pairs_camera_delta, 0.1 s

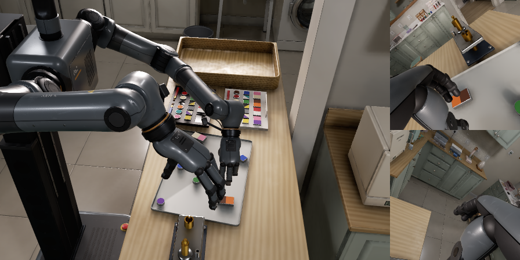R -6 107 787, -2 77 63, 91 27 -31, 96, tips 17 -13 122, 29 106 123, 6 107 125, -18 107 121. L 99 154 1324, -3 80 60, -1 -60 80, 42, tips 16 -18 124, 26 -76 125, 6 -76 125, -13 -40 67. Base. Camera 1033, 2 -77 -63

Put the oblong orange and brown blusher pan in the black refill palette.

R: position x=+0 y=+0 z=+0 rotation rx=+0.1 ry=+0.0 rz=+0.0 | L: position x=+3 y=+34 z=-34 rotation rx=-0.4 ry=+5.3 rz=+3.8 grip=+1 thumb thumb_x=+0 thumb_y=+0 thumb_z=+0 index index_x=+0 index_y=+0 index_z=+0 middle middle_x=+0 middle_y=+0 middle_z=+0 ring ring_x=+0 ring_y=+0 ring_z=+0 | base forward=+0 left=+0 turn_left=+0.0
